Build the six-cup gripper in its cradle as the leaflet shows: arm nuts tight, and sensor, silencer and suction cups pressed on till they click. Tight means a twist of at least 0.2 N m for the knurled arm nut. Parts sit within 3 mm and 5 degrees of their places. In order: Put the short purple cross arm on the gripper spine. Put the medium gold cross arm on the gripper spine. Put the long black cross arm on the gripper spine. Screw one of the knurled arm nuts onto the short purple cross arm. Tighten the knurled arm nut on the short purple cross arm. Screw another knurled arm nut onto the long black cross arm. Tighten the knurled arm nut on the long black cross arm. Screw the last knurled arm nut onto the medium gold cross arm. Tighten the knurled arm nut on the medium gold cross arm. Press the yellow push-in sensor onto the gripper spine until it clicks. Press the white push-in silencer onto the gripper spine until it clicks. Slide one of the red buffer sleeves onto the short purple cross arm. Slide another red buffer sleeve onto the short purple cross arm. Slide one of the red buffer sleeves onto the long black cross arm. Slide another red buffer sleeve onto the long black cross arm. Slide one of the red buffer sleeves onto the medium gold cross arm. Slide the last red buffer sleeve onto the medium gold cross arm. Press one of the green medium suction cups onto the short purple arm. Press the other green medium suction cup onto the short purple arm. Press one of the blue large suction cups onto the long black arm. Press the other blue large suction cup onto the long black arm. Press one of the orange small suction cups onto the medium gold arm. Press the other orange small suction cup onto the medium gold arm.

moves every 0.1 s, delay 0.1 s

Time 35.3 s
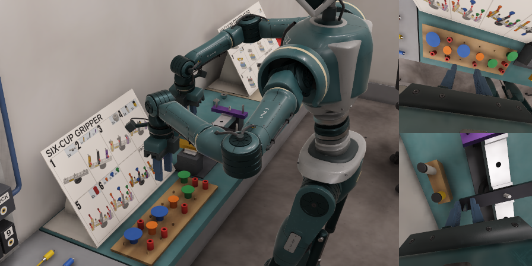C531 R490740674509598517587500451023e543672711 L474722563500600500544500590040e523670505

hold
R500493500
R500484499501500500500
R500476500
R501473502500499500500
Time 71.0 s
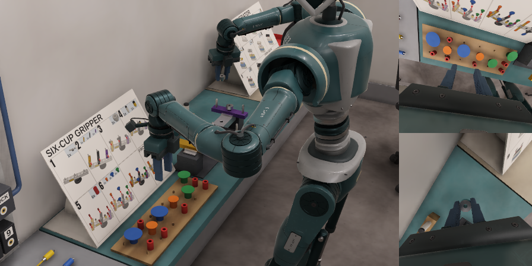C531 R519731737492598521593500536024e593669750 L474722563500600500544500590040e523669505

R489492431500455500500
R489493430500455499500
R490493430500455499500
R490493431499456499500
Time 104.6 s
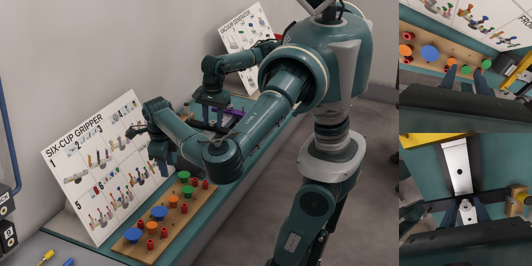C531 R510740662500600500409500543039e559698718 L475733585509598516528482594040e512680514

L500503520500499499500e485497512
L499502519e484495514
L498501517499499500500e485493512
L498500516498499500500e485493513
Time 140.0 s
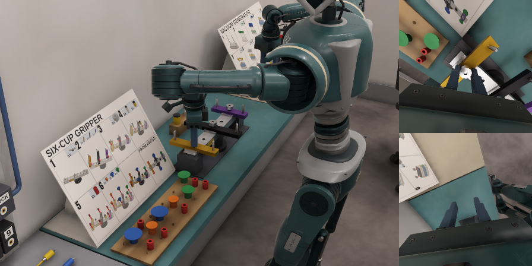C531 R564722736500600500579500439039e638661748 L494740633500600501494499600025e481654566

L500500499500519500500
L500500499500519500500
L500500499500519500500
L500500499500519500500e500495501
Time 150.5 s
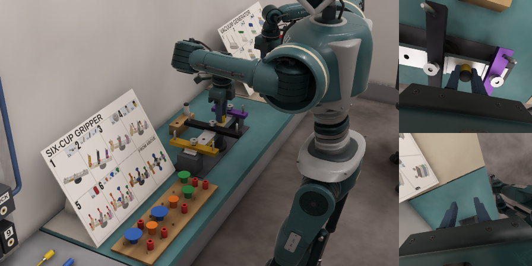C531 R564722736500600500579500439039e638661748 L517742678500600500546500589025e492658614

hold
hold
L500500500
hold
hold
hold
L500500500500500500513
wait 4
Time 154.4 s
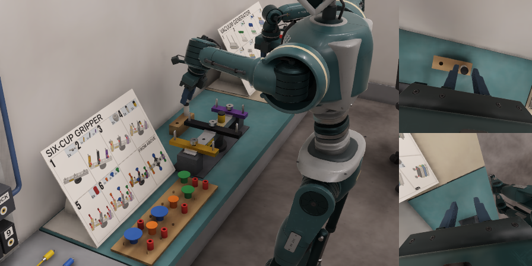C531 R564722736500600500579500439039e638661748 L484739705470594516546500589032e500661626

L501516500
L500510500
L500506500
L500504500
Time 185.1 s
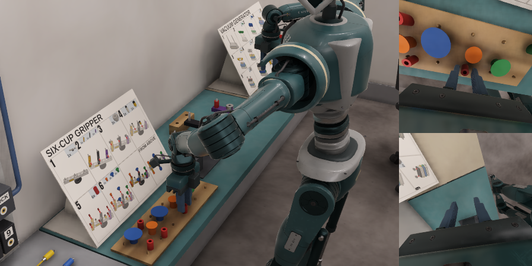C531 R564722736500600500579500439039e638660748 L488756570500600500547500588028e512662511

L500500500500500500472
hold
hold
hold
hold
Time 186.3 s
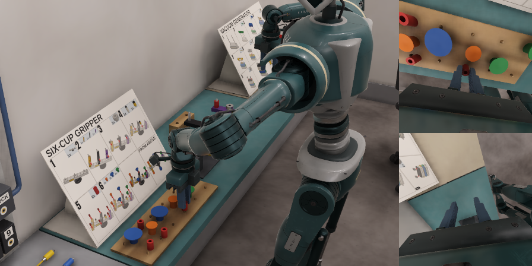C531 R564722736500600500579500439039e638660748 L488752570500600500547499588017e514661510

L500452522499500500500
L500458535
L500468550
Re500501500 L501477561500500500500e451491545
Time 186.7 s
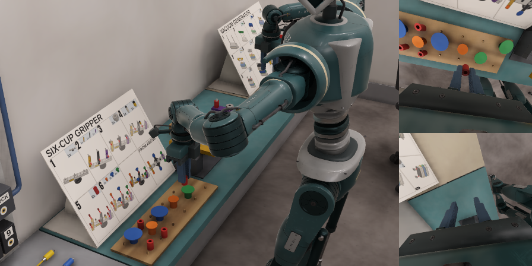C531 R564722736500600500579500439039e638660748 L488736576500600500546500589017e512659511

L502486568e448489557
L502491571
L502493572
L502494572
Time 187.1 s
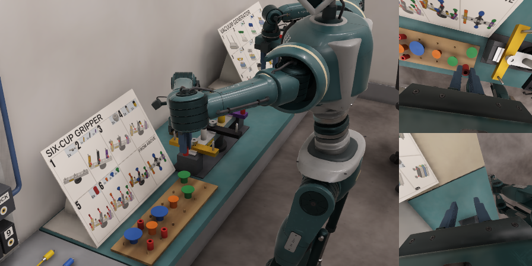C531 R564722736500600500579500439039e638660748 L488727602500600499546501589017e491656533

L501494572e477496571
L501494572e485495572
L501493571
L502494570
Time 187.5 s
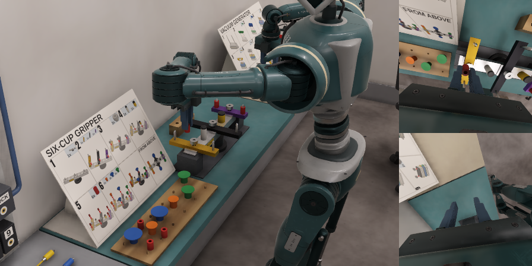C531 R564722736500600500579500439039e638661748 L488724635501600499546501589017e481654563

L501496566
L501499559
L500504548
L500508537
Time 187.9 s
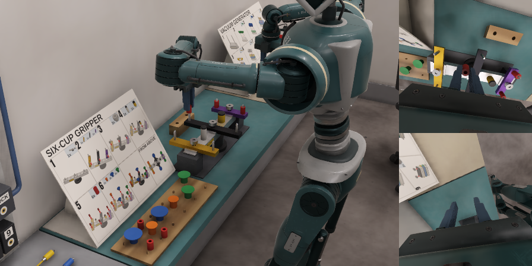C531 R564722736500600500579500439039e638661748 L489722663501600499546500589017e482655590

L499511523
L499511512
L499508504
hold
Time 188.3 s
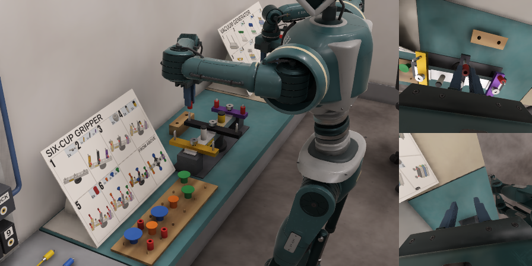C531 R564722736500600500579500439039e638661748 L489726674501600500546500589017e485658601

hold
hold
hold
L499502498
L498505497
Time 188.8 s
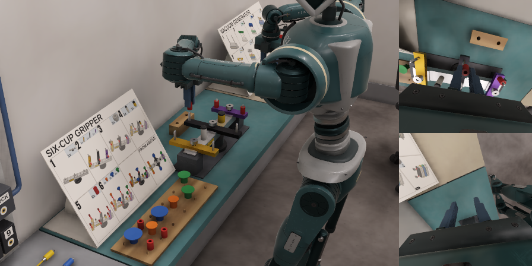C531 R564722736500600500579500439039e638661748 L489726674500600500546500589017e485658601

L498509497
L500511499
L500513500
L500514500500500501500
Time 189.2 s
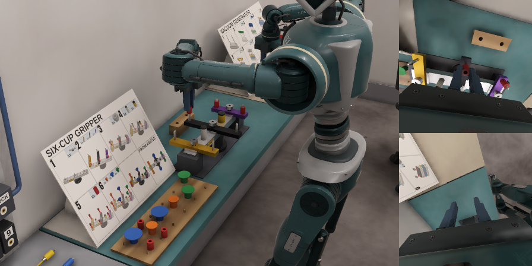C531 R564722736500600500579500439039e638661748 L489730673500600500546500589017e485660600

L500514500
L500514500
L500512500
L500509500
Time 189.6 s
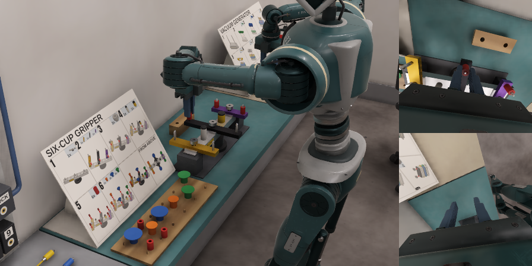C531 R564722736500600500579500439039e638661748 L489736673500600500546500589017e485663601

hold
L500502500
hold
hold
L500500500
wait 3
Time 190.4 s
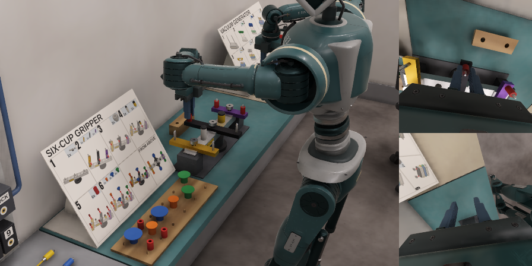C531 R564722736500600500579500439039e638661748 L489737673500600500546500589017e485664601

L500500500500500500511
hold
hold
hold
hold
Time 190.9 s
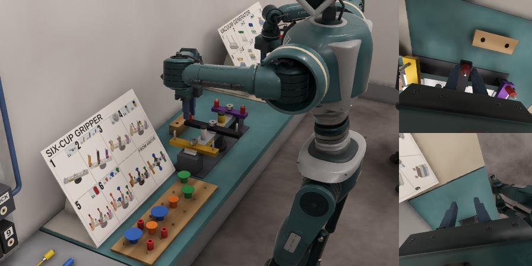C531 R564722736500600500579500439039e638661748 L489737673500600500546500589028e485664601

hold
L500493500
L499484499
L499473496
L498468489500499500500
L497473473
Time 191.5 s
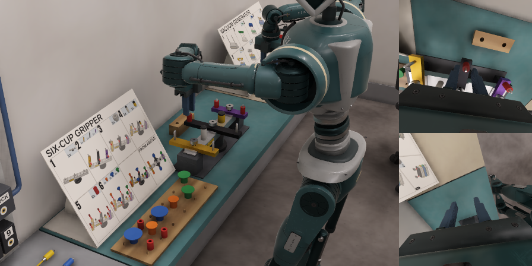C531 R564722736500600500579500439039e638661748 L489731673500600500546500589028e485661600

L494483456500498500500
L492495442500497499500
L492505435500496499500
L492511432499496499500
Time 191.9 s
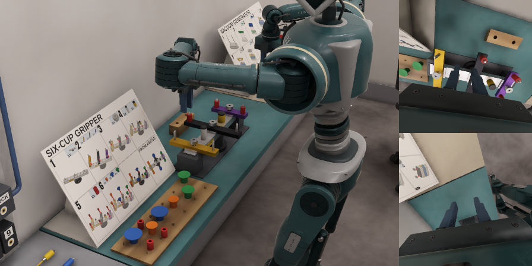C531 R564722736500600500579500439039e638661748 L487723657500600500544500590028e481656583

L492513432499496500500
L492513432499496500500e510502436
L493513433500496500500e517501435
L493513433500496499500e522503438
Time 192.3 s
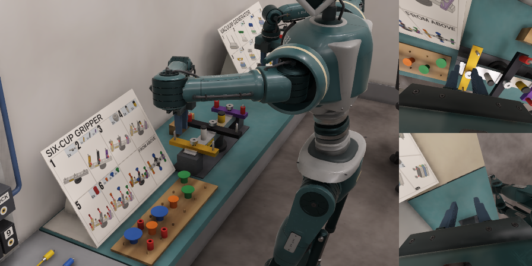C531 R564722736500600500579500439039e638661748 L483728628500600500539500592028e482657555

L493513433499496499500e528506439
L492512433499496500500e533504442
L492514433499496500500e538505446
L492512434500496500500
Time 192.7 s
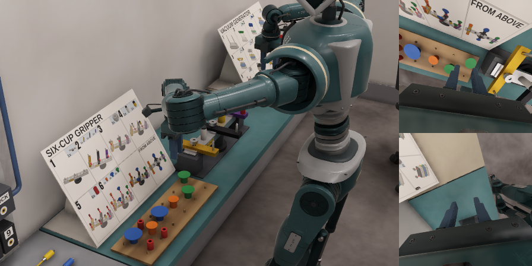C531 R564722736500600500579500439039e638661748 L481734600500600500533500594028e494659529

L492513434500496500500
L492513434499496500500
L492513435499496500500
L493514441499496500500
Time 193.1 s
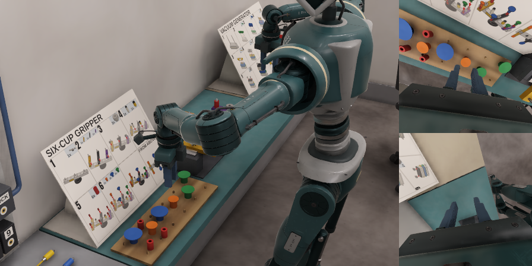C531 R564722736500600500579500439039e638661748 L478738576500600501528499596028e512660510

L494515449500497500500
L495516460500497500500
L496516470
L498515481499498500500
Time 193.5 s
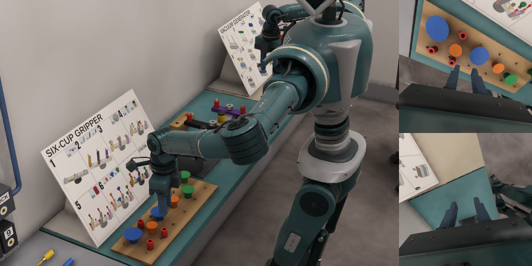C531 R564722736500600500579500439039e638661748 L475745551500600501523499597028e525660503

L499512490
L499507497
hold
hold
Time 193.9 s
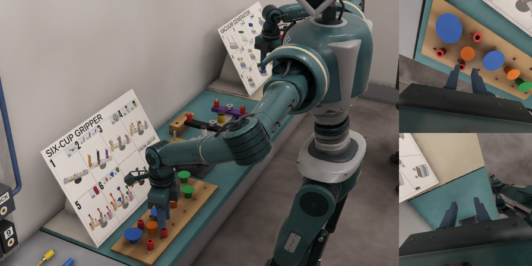C531 R564722736500600500579500439039e638661748 L475750545500600500521500598028e525660503

hold
hold
L500503497
L501507494
L501511494
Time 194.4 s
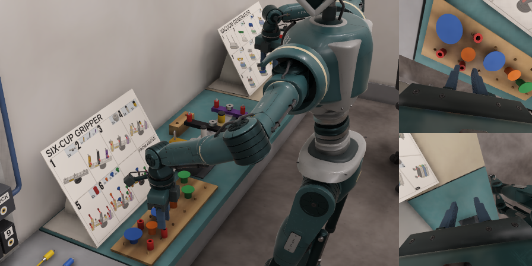C531 R564722736500600500579500439039e638661748 L474751544500600500521500598028e525660503

L500512496
L500509498
L500506499
L500504500
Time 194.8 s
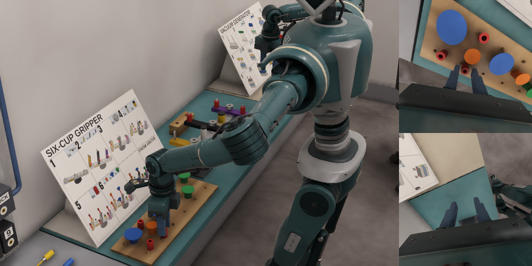C531 R564722736500600500579500439039e638661748 L475755543500600500521500598028e524660503

L500503500
hold
hold
L500500500501501500472
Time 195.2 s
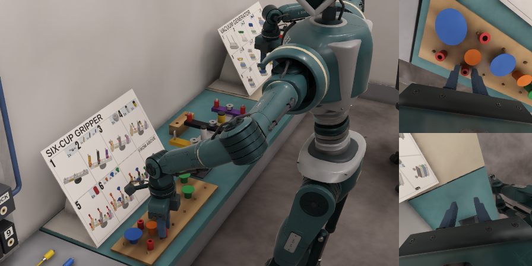C531 R564722736500600500579500439039e638661748 L475756543500600500521500598028e524661504

hold
L500500500500500500500
hold
hold
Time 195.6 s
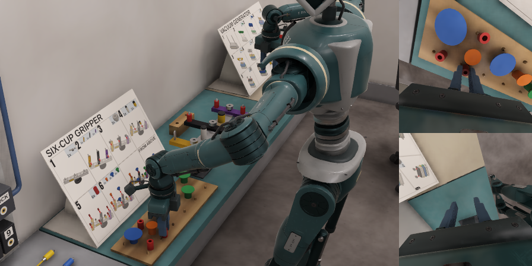C531 R564722736500600500579500439039e638661748 L475756543500600500522500598016e524661504

hold
L500491500
L500480500
L503467505500499500500e516501494
L506458513e516502494
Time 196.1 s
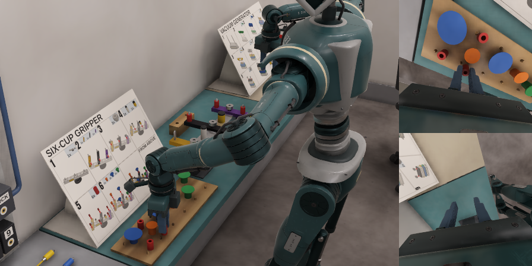C531 R564722736500600500579500439039e638661748 L475752543500600500522500598016e526660503

L513458527500498500500e510502496
L520463541500497500500e497501502
L526474553500497499500
L530482560500497499500
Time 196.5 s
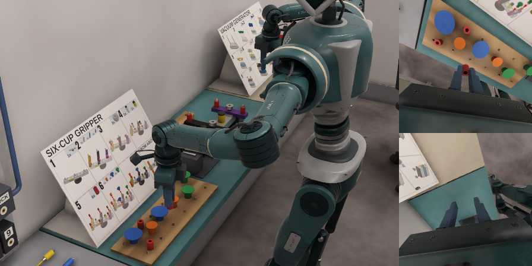C531 R564722736500600500579500439039e638661748 L479738551500600501520500598016e530661501

L532489562500496499500
L532491563500496500500
L533492564501496500500
L533492564501496500500e443495548
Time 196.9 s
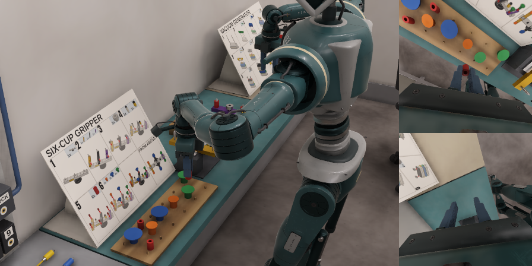C531 R564722736500600500579500439039e638661748 L492730579500600500514500599016e514660509

L532492563501495499500e445494560
L531491563500495500500e447494571
L532491564501495500500e456496579
L533492564501496499500e466495585
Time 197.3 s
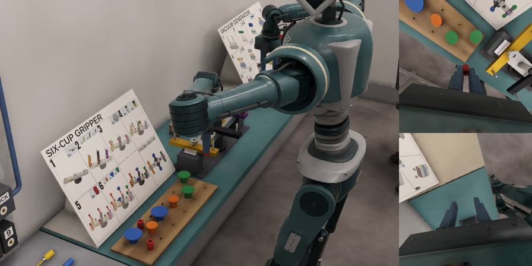C531 R564722736500600500579500439039e638661748 L505726605500600499507501600016e491658533

L533492564501496499500
L531491564501496500500
L529494559501496500500
L527498553501496499500
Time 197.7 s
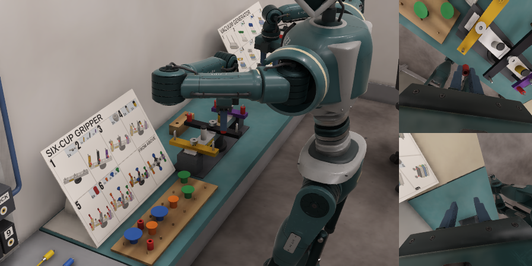C531 R564722736500600500579500439039e638662748 L519723632500600500501500600016e480656569

L522502544501496499500
L517506535
L510509522501499500500
L505510512
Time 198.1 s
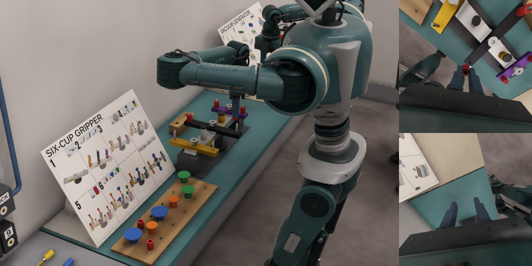C531 R564722736500600500579500439039e638662748 L527723649500600500497500600016e482658592

L502507504
hold
hold
hold
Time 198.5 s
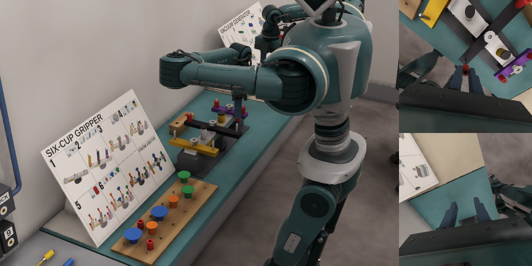C531 R564722736500600500579500439039e638662748 L529726653500600501496499600016e483660595

hold
L498504500
L498509499499499500500
L498511499
L500511499500500500500
L500513500
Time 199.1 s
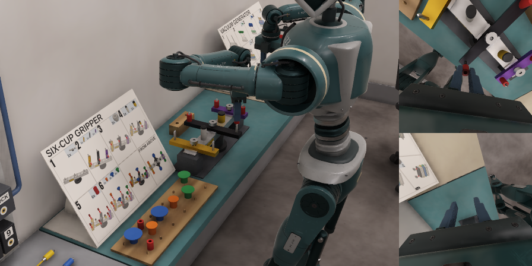C531 R564722736500600500579500439039e638662748 L529729653500600500495500600016e483662595

L500515500
L500515500
L500514500
L500511500
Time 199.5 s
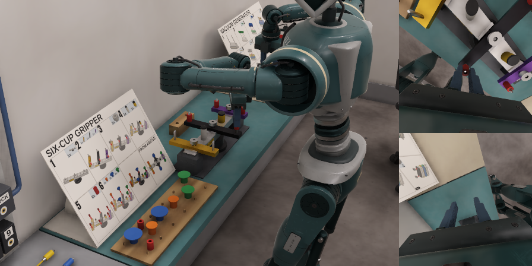C531 R564722736500600500579500439039e638662748 L529735653500600500496500600016e483665595

L500508500
L500505500
hold
hold
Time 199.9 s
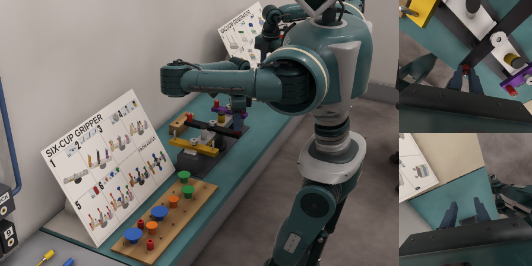C531 R564722736500600500579500439039e638662748 L529738653500600500496500600016e484667595

L500500500
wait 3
L500500500500500500512
hold
hold
